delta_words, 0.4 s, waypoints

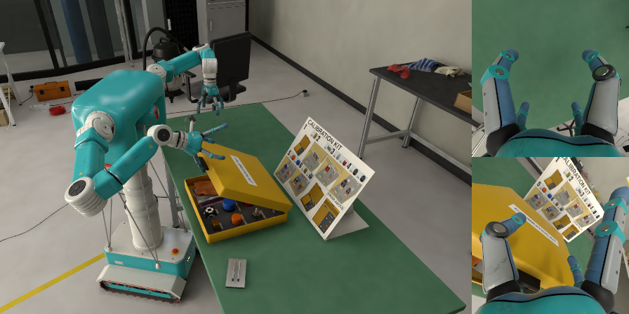R -72 676 1054, 83 46 31, 35 0 -94, 95, tips 0 -55 123, 95 0 110, 0 54 123, -96 0 108. L -131 780 1583, -2 99 -11, -83 -8 -55, 119, tips 0 66 123, 66 0 123, 0 -66 123, -66 0 123. Base. Camera 952, 0 56 83, 100 1 0

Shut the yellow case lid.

R left 29 down 42 near 10 tipaway 1 tipright 4 open 1t500501500i502500498m500500500r501500501 L right 0 close 1t500500500i499500500m500500500r501500500 B500500500
